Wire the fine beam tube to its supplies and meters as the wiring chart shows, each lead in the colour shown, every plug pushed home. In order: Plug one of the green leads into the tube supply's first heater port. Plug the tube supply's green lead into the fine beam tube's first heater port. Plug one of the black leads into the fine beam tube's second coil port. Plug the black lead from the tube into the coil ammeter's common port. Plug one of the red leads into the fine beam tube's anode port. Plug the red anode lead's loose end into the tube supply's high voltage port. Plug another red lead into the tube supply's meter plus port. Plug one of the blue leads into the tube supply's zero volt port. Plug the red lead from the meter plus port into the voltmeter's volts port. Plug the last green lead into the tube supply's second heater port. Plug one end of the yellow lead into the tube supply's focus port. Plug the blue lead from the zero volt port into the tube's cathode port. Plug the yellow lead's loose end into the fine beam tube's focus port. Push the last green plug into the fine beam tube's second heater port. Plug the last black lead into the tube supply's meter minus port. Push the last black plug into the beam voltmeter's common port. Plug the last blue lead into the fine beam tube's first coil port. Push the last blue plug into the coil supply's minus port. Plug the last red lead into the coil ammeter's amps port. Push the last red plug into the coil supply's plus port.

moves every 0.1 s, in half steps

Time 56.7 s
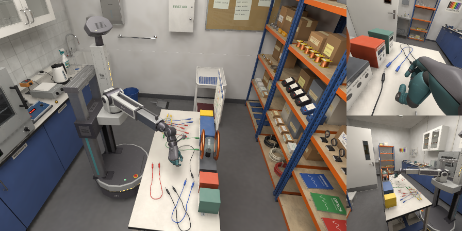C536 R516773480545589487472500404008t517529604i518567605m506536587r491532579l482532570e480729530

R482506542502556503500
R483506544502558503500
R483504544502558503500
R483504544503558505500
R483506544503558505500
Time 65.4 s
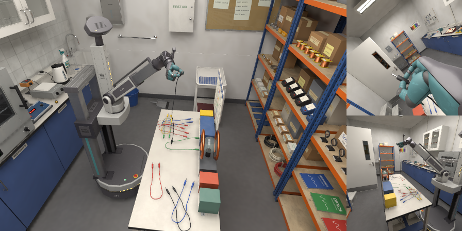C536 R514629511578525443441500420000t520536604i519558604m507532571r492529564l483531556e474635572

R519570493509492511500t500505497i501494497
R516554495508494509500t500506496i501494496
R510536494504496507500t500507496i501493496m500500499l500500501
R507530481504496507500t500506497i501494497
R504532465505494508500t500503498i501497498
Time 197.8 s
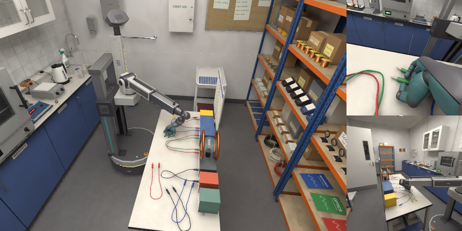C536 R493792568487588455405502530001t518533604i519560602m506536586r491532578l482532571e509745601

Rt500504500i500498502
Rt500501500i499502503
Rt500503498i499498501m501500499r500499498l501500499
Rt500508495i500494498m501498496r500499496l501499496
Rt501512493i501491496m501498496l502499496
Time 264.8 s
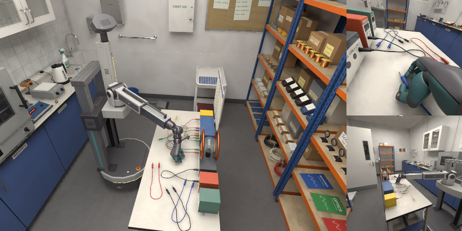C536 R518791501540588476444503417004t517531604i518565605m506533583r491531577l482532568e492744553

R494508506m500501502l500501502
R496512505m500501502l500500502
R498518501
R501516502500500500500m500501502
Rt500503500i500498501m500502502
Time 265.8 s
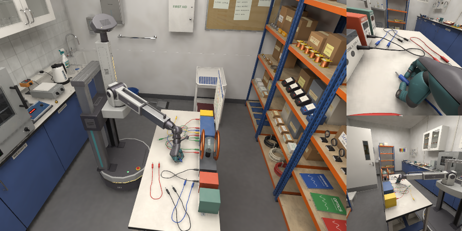C536 R517793502540588476444503417000t519534603i519560602m506536586r491531578l482532569e491745554

Rt499510496i501492497m500498496l502499496
Rm500498496r500499496l502499496
Rt499510497i501491497m500498496r500499496l502500496
Rt500510497m500498496r500499496l501499496
Rm500499496r500499496l501499496
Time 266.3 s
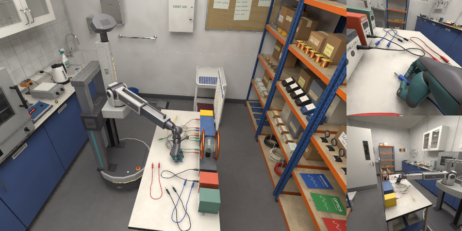C536 R517793502540588476444503417000t519536602i519558602m506533580r491529572l484531563e491746554

Rm500499496r500499496l500499496
Ri502491496m500499496r500499496
R502508499t500505498i501496498m500499499r500500499l500501500
R502500499t500499500i499500500m500500502r500501502l500500502
R503496498i499500500m500501503
Rt500499500i499500500
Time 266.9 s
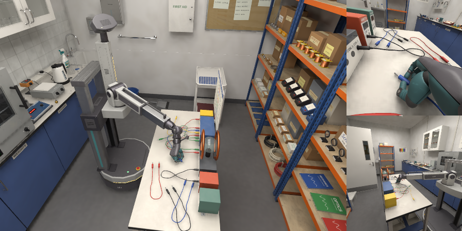C536 R517792502540588476444503417000t519536603i519560603m507532578r492529571l483530561e491745554

Rt500499500i500501500
Rt500498500
R501498502500508500500t500497500i500502500
R499498503500522500500t500496500i500503500
R499498506500534500500t500498500i500502500
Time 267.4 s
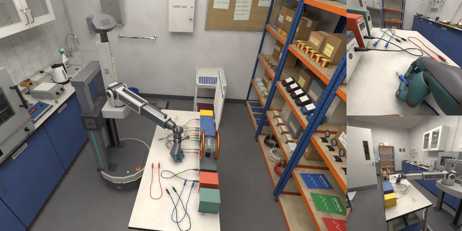C536 R517792502539588473438503422000t520532603i519562603m507533579r492530572l483530561e493745554

R499500506500540500500t499499500i499502501m500501503r500500502l500500503
R500506504500532500500r500501503
R501514502t498499501m500503505r500501503l499502505
R500516500500504500500t498503501i500498501m500503506r500501504l499503508
Rt499504501i500497502
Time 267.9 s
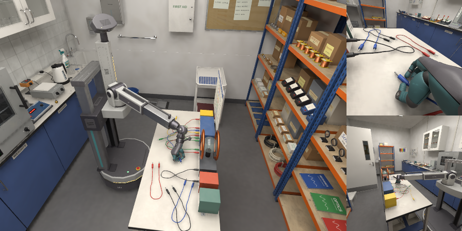C536 R516792502532588465422503437003t519531603i519563602m507535583r492531575l483531565e500746554

hold
Rt498504501i500497501
Rt499501499i500500501
Rt499505497i501496498m500499497r500499497l501499498
Rt499509495i501492496m500498496r500499496l501499496
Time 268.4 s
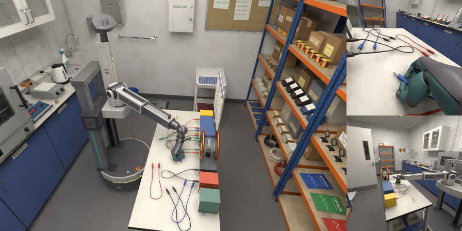C536 R516793502532588465422503437000t519534603i519559603m507536587r492531578l482532570e500746554

Rt500511496i502491496m500498496l502499496
Rt500510496i502491496m500498496r500499496l502499496
Rm500498496r500499496l502500496
Rt499510496i500490495m500498496r500499496l501499496
Rm500499496r500499496l501499496
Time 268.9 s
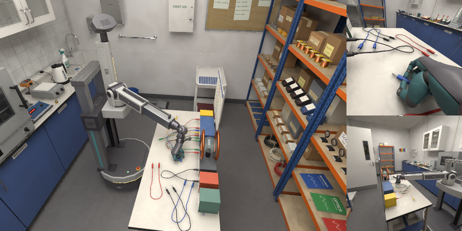C536 R516793502532588465422503437000t519537602i520558602m507533580r492530573l484531563e500746554

Rm500499496r500499496l500499496
Rm500499496r500499496
R502502499t500509496m500499496r500499496
R503482498502496499500i502491496m500499496r500499496l500501498
R509466499505484497500
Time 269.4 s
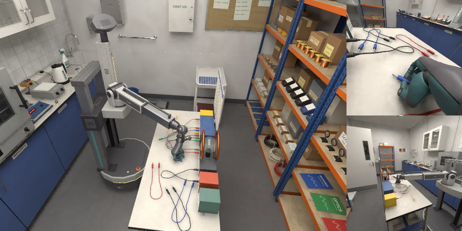C536 R516791502533588466423504437000t518537603i519558603m507532574r492528568l483530559e500744554

R517460504509464492500t500506497i501493496m500500497r500500496
R523460507512452490500t501503498i500495497l500500499
R526464507514446489500t501504498m500501498
R530472507517444489500t501505497i501493496r500501498
R531484508518444491500t501506497r500501498
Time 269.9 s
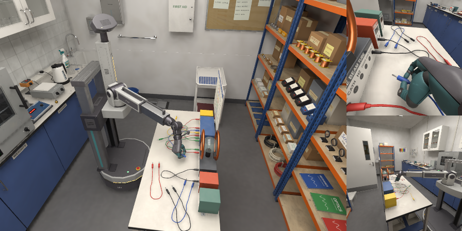C536 R523782505549587495457519412000t518537604i519559604m507532570r492528565l483531556e489733550

R534494509516448492500t501507496i501491495
R534502509515454493500t501508495
R531510504512466497500t501509495i502490494
R527514502
R519512500502496499500
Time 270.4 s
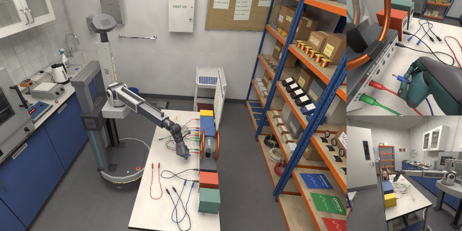C536 R531783507549584522489531405000t518537603i519558603m507532570r492529564l483531556e489732540

R510506501t501506497i501494496m500500499
Rt501503499i501496498
Rt501503498m500500501l501500501
Rl501500502
hold
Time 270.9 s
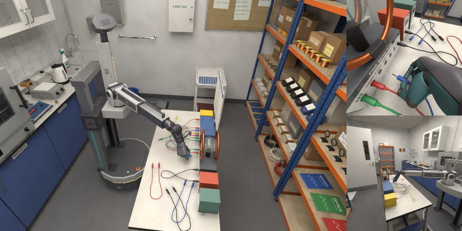C536 R532784507550584522490531405000t518537604i519558604m507532570r492529564l483531556e489733540

hold
hold
hold
hold
hold
R513500499499492498500
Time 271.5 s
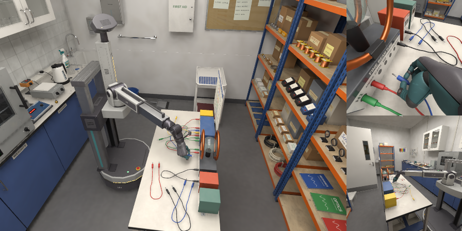C536 R533784507550584522491531405000t519537604i519558603m507532571r492529565l483531557e489733540

R525498498499486498500
R529498498501486497500t500505498i500496498
R531500499501486497500
R527500497499490498500
R521500499
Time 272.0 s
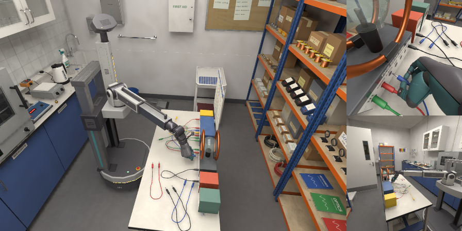C536 R540783507548583528502531405000t518537604i519557603m507532571r492529565l483531557e494733537

R514500500
R512500500
hold
Rt502506496i501495498
Rt502505497i501496499
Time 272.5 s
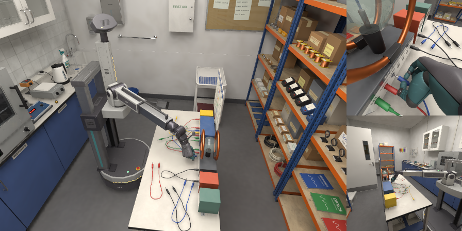C536 R542783507548583528502530405000t518537604i519557603m507532571r492529565l483531557e496733536

R503500501t501506496i501496498m500500499l500500501
Rt500505496
Rt500505497i500497498m500501500
Rm500500501
hold
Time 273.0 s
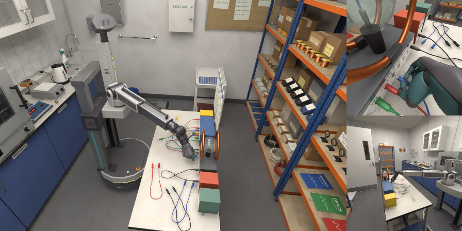C536 R542784507548583528502530405000t519537604i519557603m507532571r492529564l483530557e496733536

hold
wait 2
R506500501
R510500501t501508495i501494497m500500501r500501500l501501502
R513500499t501512492i502491495
R516500499t502514490i503489493r500500499l501500501
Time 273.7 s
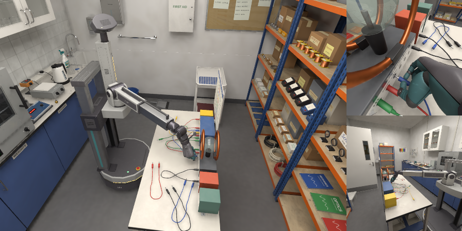C536 R544784506548583528502530405000t518537604i520557603m507532572r492529566l483531558e497733536

R519500500t502517488i503487491m500500499
R522500500t503519486i503485489r499500497l501500500
R525502498t504521484i504483487
R525502498t505523482i505481486m500500499
R517502501t505525479i505480484r500500498
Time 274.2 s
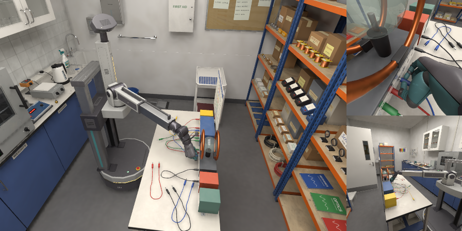C536 R546783506548583528502530405000t517537604i519557603m507532571r492529564l483531557e501733535

Rt504524481i505479483
hold
Rt504524480
hold
hold
hold
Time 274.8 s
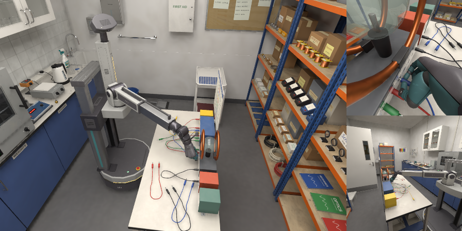C536 R547783506549583527502530405000t516537605i519556603m507532570r492529564l483531557e501733535

R506506501t504520486i504484488l501500500
R499506503t501507496i501494497r500500499l501500500
Rt500499500i500501500r500500501l500500501
R499506503r500500501l500500501
Rt499498500i500501500r499500500
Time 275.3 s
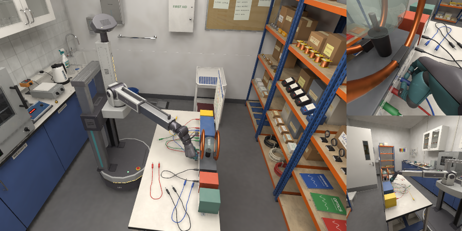C536 R547783506549583527502530405000t517536605i519557602m507532570r492529565l483531557e500733536

R497504502500502500500i500501501r500500499
R485504502501508502500t499496500i499503501
R474502505502514503500t499493500i498507502m500500504r500500503l500500503
R471500502500514504500t500493501i498508502m500500508r500499505l500499505
R473498503499512503500t501496500i499505502m499502512r499501509l500501509
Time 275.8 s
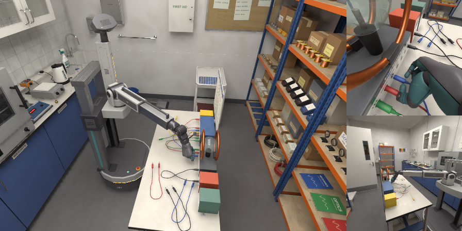C536 R542784506549584524494531405004t516530605i518564604m507532574r492529568l482531559e497733538

R485498503498508501500t501501499i500501500r499502507l500501506
R496500500500504500500i500499500r499502505l500501504
Rm500501503r500501503l500501502
Rt500502500i500499500m500503505r500501504l500501506
Rt501504500i501495499l500501505
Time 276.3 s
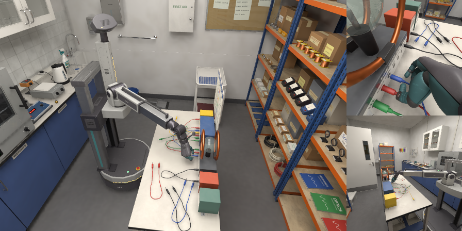C536 R540784506550584522490531405004t517531604i518565605m506535585r492531577l482532568e496733539

Rm500502503
Rt500503500i500495499
Rt500502500i501495499
Rt500502500
Rt500502500i501496499
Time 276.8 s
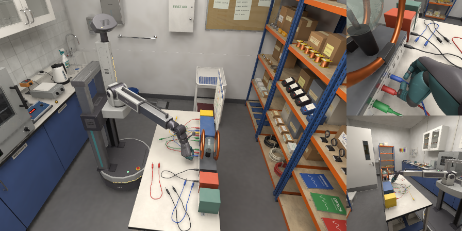C536 R540784506550584522490531405000t518535604i519557603m506536587r492532579l482532570e496733539

Rt500503500i500496499
Rt500504500i500496499
Rt500504500
R503500501t500500499i500499500
R507500500t501503497i501497498m500499498r500499498l500500499
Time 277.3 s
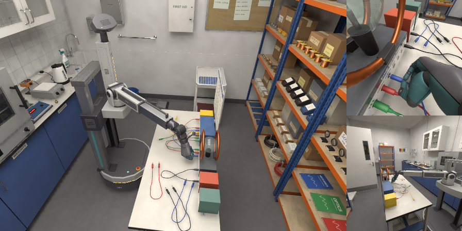C536 R540784506550584522490531405000t517538604i520554603m506536587r492532579l482532570e496733539

R512502500m500499497r500499496l501500498
R514502500t501504498i501497498m500499496l501500497
R520502501i500496498m500499497r500499496
R524502501t501504498m500499497r500499496l501499498
R526504500t502505498i501495498m500499497r500499496l501499498
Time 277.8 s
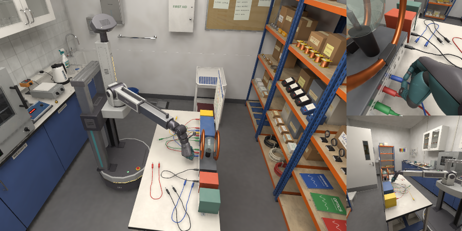C536 R540783506550584522490531405000t516539603i520554602m506535582r492530575l483532567e497733539

Rt502506497i501494497m500499497
R517504501
Rt502507496i502493496m500499498r500500497l501500499
hold
Rt502508495m500499497r500500497l501500498
Rt502509495i502492495r500500497
hold
R508504502t502505497i501496498m500500501r499500500l500501502
R499504503t501497501i499506502m500502506r499501503l500501506
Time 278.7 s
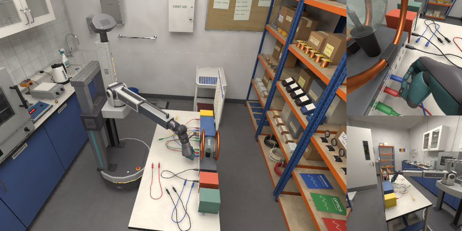C536 R541783506550584522490531405000t517539604i520554602m507533577r492530570l483531562e498733539

R498504504t501491500i498513503m500502507r499502507l500501505
R497500502t500489502i498515504m500503505r500502506l500500503
R491480501497500502500t500490502i498510502m500501503r500501503l500501502
R485462502489500502500t500496500m500501503r500500502l500501502
R474462505473500503500i499500500l500501504
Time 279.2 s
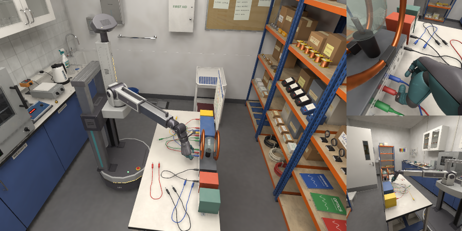C536 R539780506549585519490527404010t517527605i517568605m507536585r491532577l482532568e496730541

R467470504458500505500t500501499i500499500
R473478506463500505500l500500502
R483488506473500503500
R492496503r500500499
R500500500496500500500
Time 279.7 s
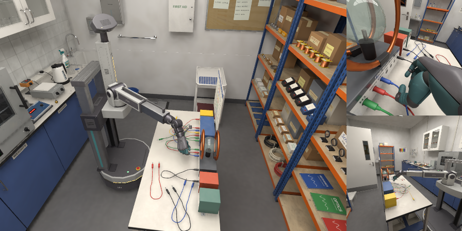C536 R533774506547588496490500401009t517528604i518567605m507536586r491531579l482532570e490730552

hold
R501500502
hold
hold
B500498500
B500492500
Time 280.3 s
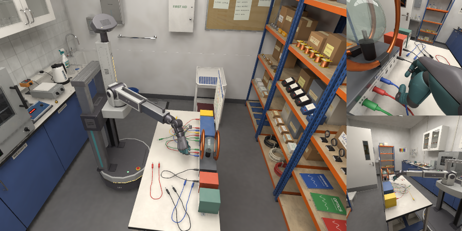C536 R533774506547588495490500401009t517528604i518567605m507536586r491531579l482532570e490730552

B500484500
B500475500
B500467500
B500460500
B500453500
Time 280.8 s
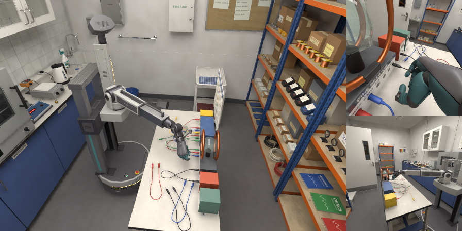C536 R532774491547588495490500401009t517528604i518567605m507536586r491531579l482532570e489730537

B501447500
B501442500
B500439500
B500435500
B500433500
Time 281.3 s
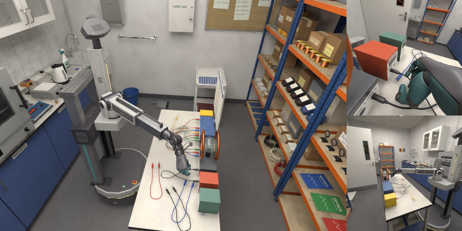C536 R530774459547588495490500401009t517528604i518567605m507536586r491531579l482532570e488730505

B500432500
B501432500
B501434500
B500436500
B500440500
